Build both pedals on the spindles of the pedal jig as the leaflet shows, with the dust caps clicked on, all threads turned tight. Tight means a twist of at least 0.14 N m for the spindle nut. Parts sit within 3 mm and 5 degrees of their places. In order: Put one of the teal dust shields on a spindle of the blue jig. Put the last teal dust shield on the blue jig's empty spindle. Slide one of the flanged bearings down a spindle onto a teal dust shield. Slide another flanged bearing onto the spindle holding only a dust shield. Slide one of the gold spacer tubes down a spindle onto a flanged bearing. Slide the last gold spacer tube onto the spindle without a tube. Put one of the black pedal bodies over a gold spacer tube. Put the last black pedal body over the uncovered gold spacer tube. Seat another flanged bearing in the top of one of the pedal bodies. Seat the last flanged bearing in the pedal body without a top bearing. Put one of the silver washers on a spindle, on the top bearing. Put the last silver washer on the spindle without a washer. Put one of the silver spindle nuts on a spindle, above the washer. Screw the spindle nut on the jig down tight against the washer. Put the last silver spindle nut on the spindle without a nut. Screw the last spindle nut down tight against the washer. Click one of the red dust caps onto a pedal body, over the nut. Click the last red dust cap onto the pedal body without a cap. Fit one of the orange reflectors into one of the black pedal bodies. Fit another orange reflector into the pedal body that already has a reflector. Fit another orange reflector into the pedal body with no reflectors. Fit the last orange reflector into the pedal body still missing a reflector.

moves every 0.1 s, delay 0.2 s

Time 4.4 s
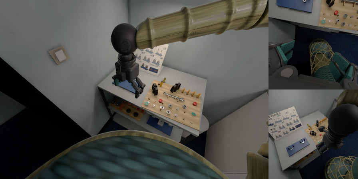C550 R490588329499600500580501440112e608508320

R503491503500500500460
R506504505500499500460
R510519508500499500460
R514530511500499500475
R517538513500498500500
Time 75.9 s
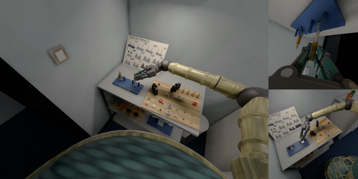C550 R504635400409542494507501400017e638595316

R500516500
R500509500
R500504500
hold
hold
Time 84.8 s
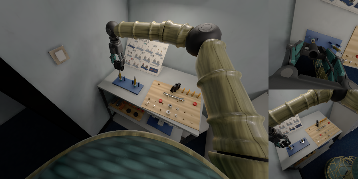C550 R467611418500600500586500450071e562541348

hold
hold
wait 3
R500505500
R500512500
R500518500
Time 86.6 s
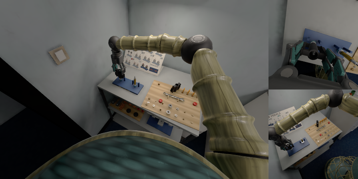C550 R467633418500600500586500450071e562552350

R500508500
R501504500
hold
hold
hold
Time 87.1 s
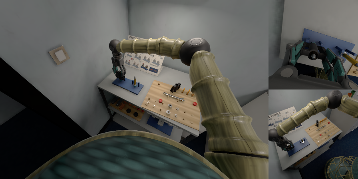C550 R467638418500600500586500450071e562554350

R500500499500500500510
hold
hold
R500499500
hold
hold
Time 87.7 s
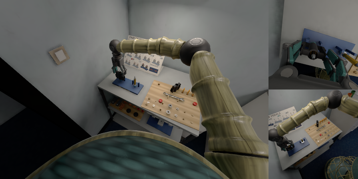C550 R467638418500600500586500450081e562555350

hold
R499494500
R500487500
R500475500
R502466499
R509464498
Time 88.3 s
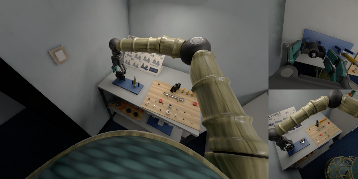C550 R467635418500600500586500450081e562553350

R516469496500500500505
R518479496499504500500
R518489496499510500500
R522497495500516500500
R530500493500521500500
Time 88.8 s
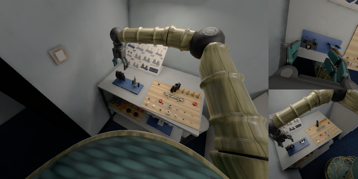C550 R472618417500600500585500448087e569544348

R541504491500524500500
R548507489500525500500
R551507488500526500500
R552506488499526500500
R553507488499526500500
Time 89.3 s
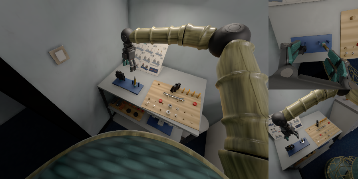C550 R491619412500600501558501419086e586539343

R553508488500526499500
R552507488500526499500
R552506488499526500500
R552507488499526500500
R552508488499526499500
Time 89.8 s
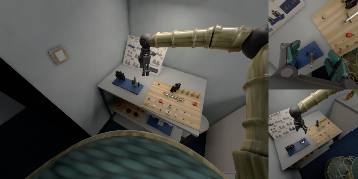C550 R520623405500600501511501401086e610535332

R552507488500526499500
R552506488500526500500
R552507487500526500500
R552507488500526499500
R550507488500525499500
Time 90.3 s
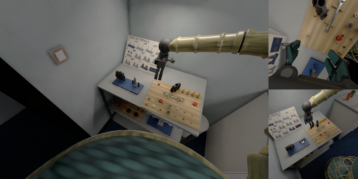C550 R552628398499600500456500410086e634533315

R548506489499524500500
R540505491499520500500
R530504493500516499500
R519504495500514499500e510503489
R513505497500512499500
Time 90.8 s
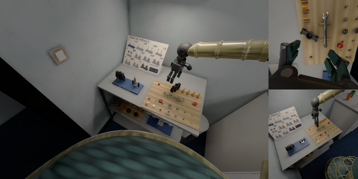C550 R576631392499600500424499435086e645533303

R512512497500507500500
R513518497500502500500
R509518498
R503513499
R499507500
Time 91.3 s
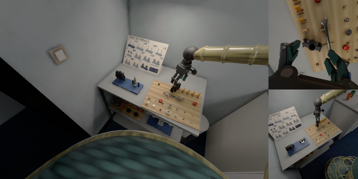C550 R585637390499600500414500449086e650536299

hold
hold
hold
hold
hold
hold
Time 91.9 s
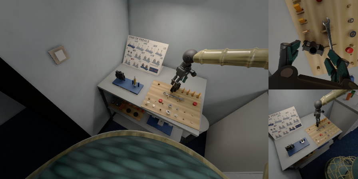C550 R586640389500600500414500449086e650537300

R500504500
R500509500
R500513499
R500514499
R499512500
R499508500
hold
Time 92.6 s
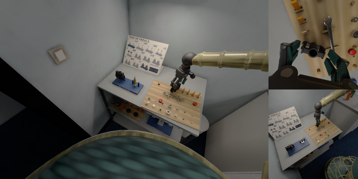C550 R586646389500600500414500449086e650540301

R500501500
hold
hold
R500500500500500500474
hold
hold
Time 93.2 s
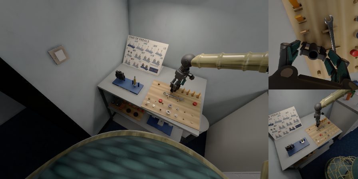C550 R586648389500600500414500449086e650541301

hold
R499500500
hold
hold
R500494500
R499487500
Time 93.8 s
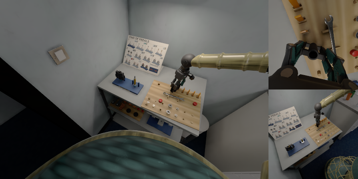C550 R586648389500600500414500449071e650541301

R498476500
R497467500
R490462501
R484465501500499500500
R482474502499493499500
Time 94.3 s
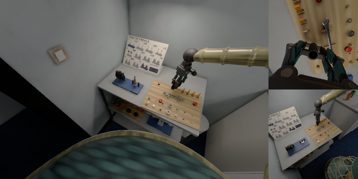C550 R585636390500600500414500449071e650536299

R483484502499487500500
R480488502500480500500
R474489503500474500500
R464487504500471500500e486501517
R455486504500469501500
